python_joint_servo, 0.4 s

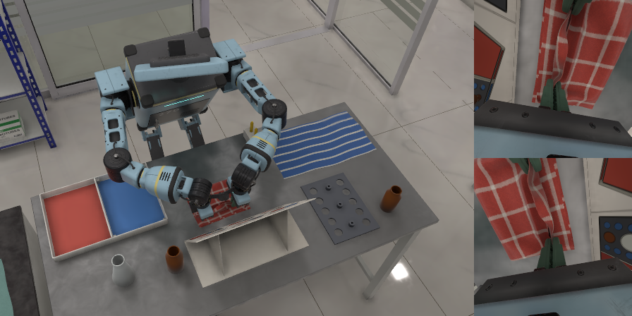R joints 121 17 -87 68 98 -93 -37, 588 -81 882, -14 10 -99, 99 -2 -15, 2. L joints 125 11 -95 64 104 -89 -39, 588 44 882, -14 -9 -99, -99 2 14, 3. Torso joints 348. Base. Camera 1429 -380 2361, -55 28 -79, 41 91 4
right.servo_j([2.104, 0.298, -1.527, 1.190, 1.718, -1.619, -0.648])
right.gripper.move(0.002)
left.servo_j([2.175, 0.195, -1.657, 1.114, 1.822, -1.547, -0.674])
left.gripper.move(0.003)
torso.move(0.348)
base.move(0.000, 0.000, 0.000)

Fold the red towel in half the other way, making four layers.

right.servo_j([2.102, 0.297, -1.528, 1.187, 1.712, -1.615, -0.651])
right.gripper.move(0.000)
left.servo_j([2.172, 0.193, -1.658, 1.108, 1.816, -1.542, -0.677])
left.gripper.move(0.005)
